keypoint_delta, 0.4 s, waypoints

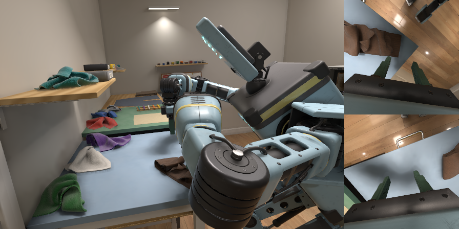R -17 306 903, -1 100 1, 9 1 -100, 64. L 58 326 563, -1 100 0, 56 1 -83, 56. Base. Camera 1162, -1 25 97, 100 5 0

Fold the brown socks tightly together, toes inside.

R500501511501501505499500496 L506503508500499500498499499
